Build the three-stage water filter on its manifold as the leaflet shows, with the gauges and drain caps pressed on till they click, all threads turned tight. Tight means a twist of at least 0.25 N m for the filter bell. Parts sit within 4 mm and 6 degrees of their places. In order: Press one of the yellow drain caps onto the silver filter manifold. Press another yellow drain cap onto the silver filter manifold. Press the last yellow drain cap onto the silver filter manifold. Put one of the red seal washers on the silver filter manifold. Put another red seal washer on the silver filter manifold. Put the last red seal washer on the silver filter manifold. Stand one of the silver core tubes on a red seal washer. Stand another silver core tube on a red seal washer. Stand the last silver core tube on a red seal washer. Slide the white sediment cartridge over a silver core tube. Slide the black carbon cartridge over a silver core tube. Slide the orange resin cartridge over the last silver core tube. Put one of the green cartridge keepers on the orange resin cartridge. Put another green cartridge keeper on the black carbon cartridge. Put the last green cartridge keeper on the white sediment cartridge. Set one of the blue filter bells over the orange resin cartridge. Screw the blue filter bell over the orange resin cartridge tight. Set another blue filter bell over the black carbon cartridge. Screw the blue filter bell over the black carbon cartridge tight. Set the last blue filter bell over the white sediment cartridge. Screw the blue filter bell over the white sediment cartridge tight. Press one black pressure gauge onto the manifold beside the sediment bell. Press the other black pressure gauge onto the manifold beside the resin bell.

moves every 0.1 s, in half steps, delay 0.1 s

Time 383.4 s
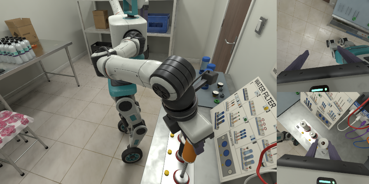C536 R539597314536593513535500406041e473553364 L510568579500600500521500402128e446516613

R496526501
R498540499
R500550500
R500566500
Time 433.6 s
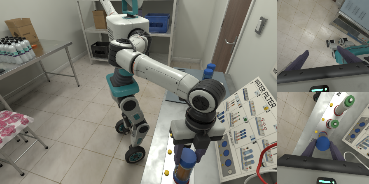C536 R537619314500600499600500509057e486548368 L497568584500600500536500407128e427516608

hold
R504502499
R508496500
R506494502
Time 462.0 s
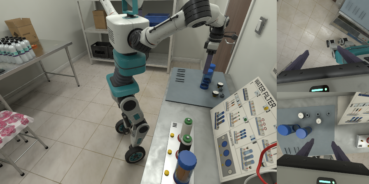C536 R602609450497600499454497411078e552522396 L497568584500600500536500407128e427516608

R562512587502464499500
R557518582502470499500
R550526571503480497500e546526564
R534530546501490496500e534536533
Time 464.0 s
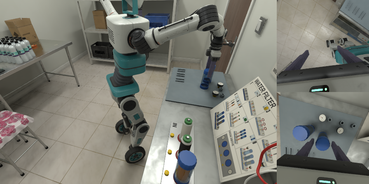C536 R618628472499600499478499402078e573531421 L497568584500600500536500407128e427516608

R500500500500500500460
R500500500500500500460
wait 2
R500500500500500500460
R500500500500500500490
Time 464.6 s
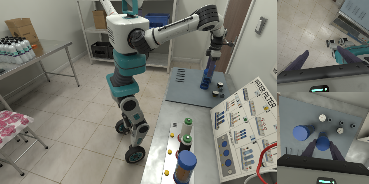C536 R618628472499600499478499402057e573531421 L497568584500600500536500407128e427516608

R500486500500500500490
R501468498500500500490
R498444485500498500500
R496428465500496500500
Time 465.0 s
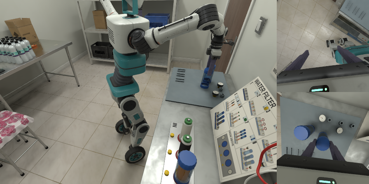C536 R618624471499600499479499402057e571528419 L497568584500600500536500407128e427516608

R492426441500488500500e467486442
R488436423499478502500
R483448411501472502500
R483456405500468500500
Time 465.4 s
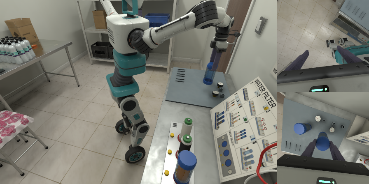C536 R616610460499600500488499401057e565526408 L497568584500600500536500407128e427516608

R478464406500464500500
R476470407499464502500
R474476411498464501500
R475480415498464501500
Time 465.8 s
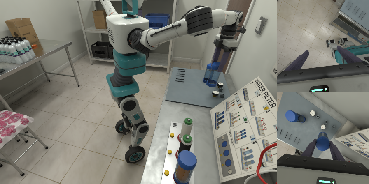C536 R612602439499600501514501401057e554530392 L497568584500600500536500407128e427516608

R475484417498464501500e462550447
R472490421499462502500e462556451
R471494422499462502500
R470494424499464502500
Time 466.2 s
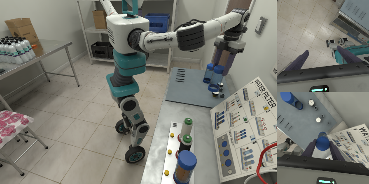C536 R606598421499600500541501409057e545540380 L497568584500600500536500407128e427516608

R467488428498464499500
R467478430498464499500
R474478446498472501500
R486486469497484503500e491510495 Le502500501
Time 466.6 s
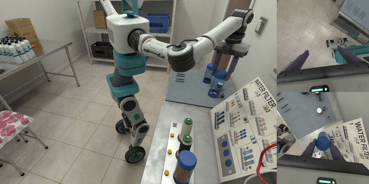C536 R598595404500600500566501425057e537558372 L497568584500600500536500407128e427516608

R493490481498492501500e493498496
R494490486500494500500e493496496
R493492488500492500500e491492495
R493494488500492500500e489488495
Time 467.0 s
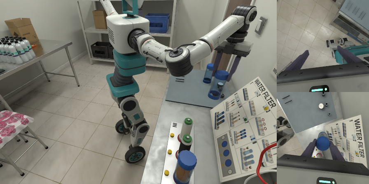C536 R597593400499600500571501429057e536557372 L497568584500600500536500407128e427517608

R491494487500494500500e488496492
R492494485500494500500
R492494485500492500500
R491494487500494500500
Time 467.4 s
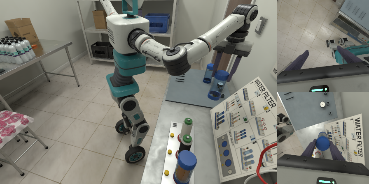C536 R595592397499600500575501434057e532554370 L497568584500600500536500407128e427516608

R487490475500486500500
R474486455500474500500e439432494
R464482439500466500500e423418498
R457480433500464500500e426432503
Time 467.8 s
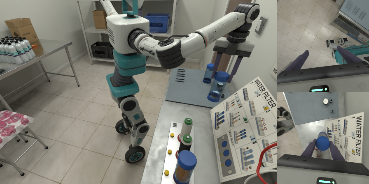C536 R592590391498600499582501443057e525546369 L497568584500600500536500407128e427517608

R457480433500464500500e433444507
R457482435500464500500e441462508
R452482436500464500500e449482503
R451482435499464502500e450482506
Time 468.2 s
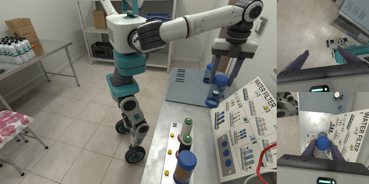C536 R581586375499600500596501471057e507533370 L497568584500600500536500407128e427517608

R449484433499462502500e453478511
R445484431499462502500
R441484432500464500500
R437486431500464500500
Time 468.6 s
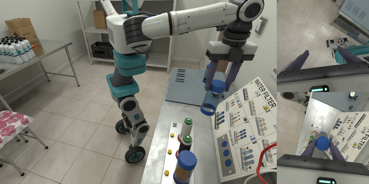C536 R571583362499600500600501495057e499531372 L497568584500600500536500407128e427517608

R431490429498464501500
R426492428498464501500
R428498433499468502500
R435508439499476502500
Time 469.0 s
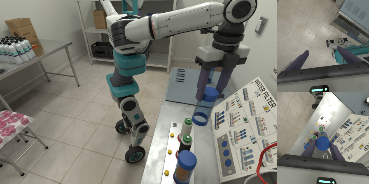C536 R556581346499600500597501523057e489533372 L497568584500600500536500407128e427517608

R451516454499484502500
R472524475
R490522491
hold
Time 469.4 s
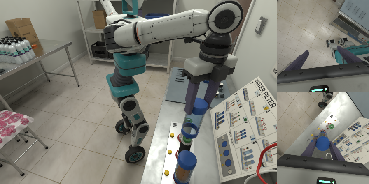C536 R545584336499600500594501535057e483536372 L497568584500600500536500407128e427517608

R500500500
hold
hold
R500514500
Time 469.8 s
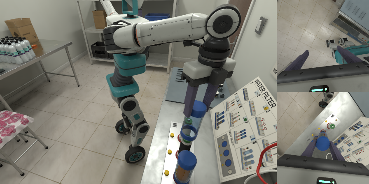C536 R545585336498600500594502535057e483536372 L497568584500600500536500407128e427517608

R500530500
R501542498
R498550499
R498566499
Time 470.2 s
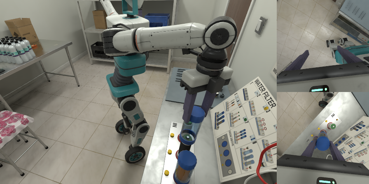C536 R545593336498600500594502535057e482538372 L497568584500600500536500407128e427517608

R498580499
R500582500
R500574500
R498558499e495522496
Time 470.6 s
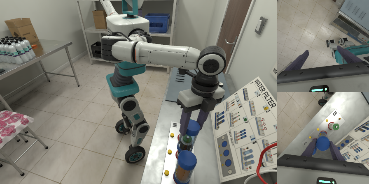C536 R545612336498600500594502535057e480544371 L497568584500600500536500407128e427517608

R498542499e495522496
R500530500
R500524500
R500512500
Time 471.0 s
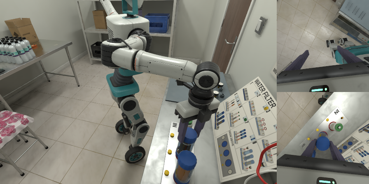C536 R545618336498600500594502535057e479548370 L497568584500600500536500407128e427516608

hold
hold
hold
R504504501
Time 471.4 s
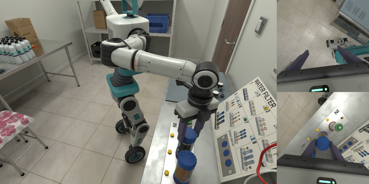C536 R544619336499600499594501535057e479548370 L497568584500600500536500407128e427516608

R508496502
hold
hold
R499504502
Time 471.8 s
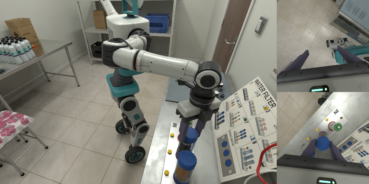C536 R546618336498600500594502535057e480547370 L497568584500600500536500407128e427516608

R500512500
R500512500
R500504500
hold
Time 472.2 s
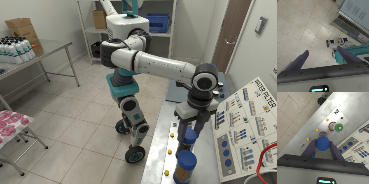C536 R545620336499600500594501535057e479548370 L496568584500600500536500407128e427516608

hold
R504500499499506502500
R506502500498542501500
R506502500498580501500
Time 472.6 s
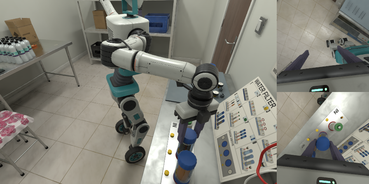C536 R545620336499600500596501529057e479548370 L496568584500600500536500407128e427516608

R506502500498596499500e506492500
R506502500498600499500
R506502500498602499500
R506502500498602499500e506488500
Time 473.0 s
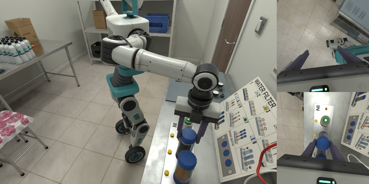C536 R545620336498600500587501450057e480544371 L496568584500600500536500407128e427517608

R506502500498600499500
R506502500498600499500
R506502500496602499500
R508502500496602499500e503488503
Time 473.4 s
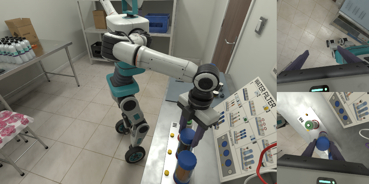C536 R545620336498600500537501407057e481542371 L496568584500600500536500407128e427516608

R508502500497602497500
R507502498496600499500
R507502498494600498500
R507502498494602498500e503482505
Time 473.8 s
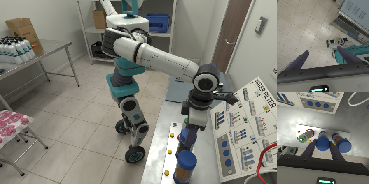C536 R545620336498600501454500411057e482538372 L496568584500600500536500407128e427516608

R507502498494602500500
R507502498496602501500
R507502498496600501500
R507502498496600501500e513478506
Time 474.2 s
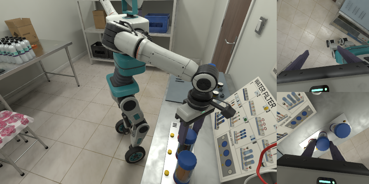C536 R545620336499600501409500459057e483535373 L496568584500600500536500407128e427516608

R507502498496602501500
R507502498498602501500
R507502498498600501500e519476506
R507502498498600501500
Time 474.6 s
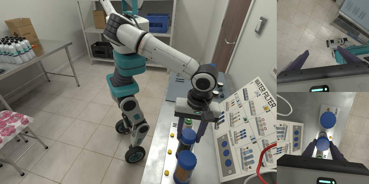C536 R545621336499600500406499533057e485530375 L496568584500600500536500407128e427517608

R507502498498602501500
R506502500498602499500e521476506
R506502500498602499500
R507502498498594499514
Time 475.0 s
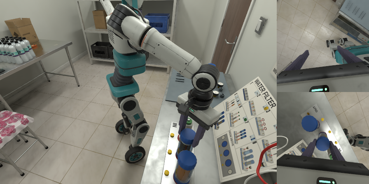C536 R545621336499600500454499589057e489524376 L497568584500600500536500407128e427516608

R507502498498558499500
R506502500498522499500
hold
R500500500498500501500
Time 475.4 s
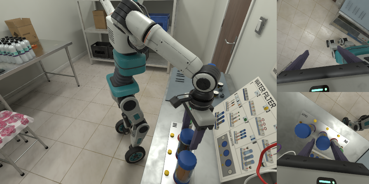C536 R546621336499600500489500599071e493521377 L497568584500600500536500407128e427516608

hold
R501498498500492500500
R501500498500456500500e485518493
R500500500502416501500
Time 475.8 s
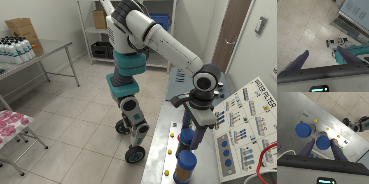C536 R546621336499600499482500598071e493521377 L497568584500600500536500407128e427516608

R498500499502398501500
R500500500502396501500
R499502502499394502500e480528490
R500500500500394500500
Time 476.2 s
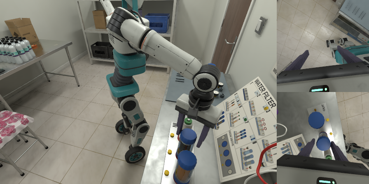C536 R546621336499600500419499559071e488526375 L497568584500600500536500407128e427517608

R500500500502396501500
R500500500502396501500
R500500500502394501500e488526492
R500500500502394501500
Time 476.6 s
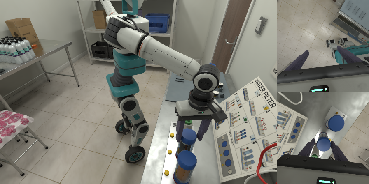C536 R546621336499600500402499483071e485532374 L497568584500600500536500407128e427517608

R500500500500396500500
R500500500500396500500e489522495
R500500500502394501500
R500502500502394501500
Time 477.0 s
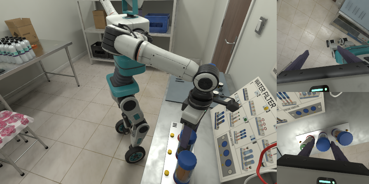C536 R546621336499600500453499412071e482538372 L497568584500600500536500407128e427516608

R498502499499396502500e495518496
R500500500500396500500
R500498500502396501500
R500500500502396501500e497520495
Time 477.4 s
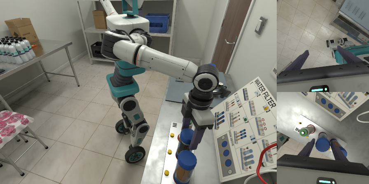C536 R545621336499600499530500405071e481542371 L497568584500600500536500407128e427516608

R500500500501394502500
R500500500501394502500
R500500500502394501500e497518497
R500500500502396501500
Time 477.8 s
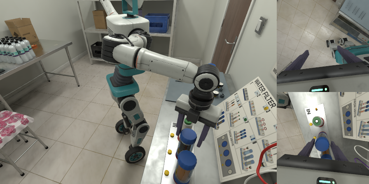C536 R545621336498600499584501447071e480544371 L497568584500600500536500407128e427516608

R500500500502396501500
R500500500502394501500
R500500500502394501500e499514498
R500500500500402500460
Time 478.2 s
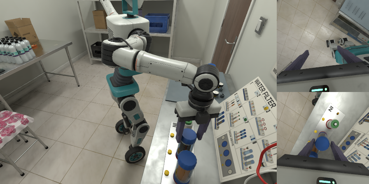C536 R545621336499600500597501523071e480547370 L497568584500600500536500407128e427517608

R502502501500438500460
R500500500499476502460
R502500501500496500460
R503500503500500500490
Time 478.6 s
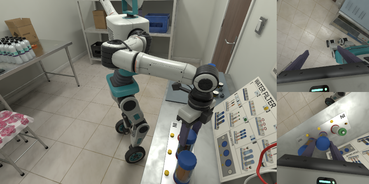C536 R545621336499600499581501558057e479549370 L497568584500600500536500407128e427516608

R503500503500500500490
R503500503500500500490
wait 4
R503500503500546500500e502502499
R503500503498590499500
R503500503498606499500
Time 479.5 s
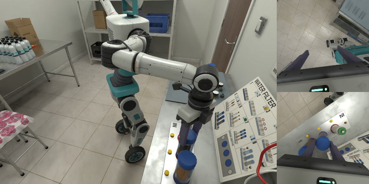C536 R545621336499600500592501538057e479548370 L497568584500600500536500407128e427516608

R505500504498608499500
R505500504498608499500e504490501
R505500504498606499500
R508500502496606499500
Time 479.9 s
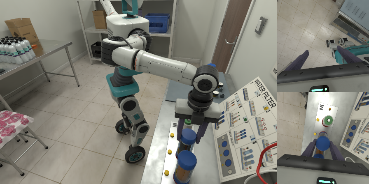C536 R545621336499600500592501461057e480546371 L496568584500600500536500407128e427517608

R508500502496608499500e506484502
R508500502496608499500e506488500
R510500503498608499500e506486502
R510500501496608499500e508482502
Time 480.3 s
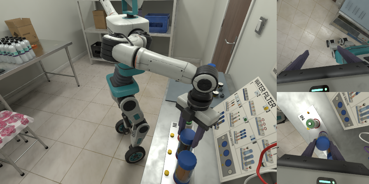C536 R544621336498600500536501407057e480542371 L496568584500600500536500407128e427516608

R510500501496608499500e508482502
R511500499496608499500e507480504
R511500499496608499500e507480504
R509500497494608498500e509478505
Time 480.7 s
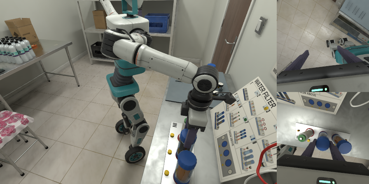C536 R544621336498600501467500406057e482540372 L496568584500600500536500407128e427516608

R509500497494608498500e509476505
R509500497494608500500e511476505
R507500496494608500500e513474506
R507500496493608502500
